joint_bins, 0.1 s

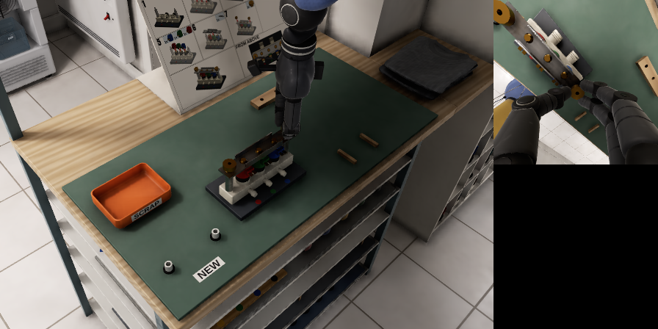R joints 137 13 -145 113 -39 27 -130, 714 -93 128, 3 -4 -100, 65 -76 5, 12, tips 0 -18 176, 15 16 177, -15 15 178. Torso joints 605. Base. Camera 297 534 785, 44 -53 -72, -75 -66 4

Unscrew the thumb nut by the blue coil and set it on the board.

129 128 126 128 131 128 95 0 128 125 130 128 131 129 128 130 129 127 128 128 128
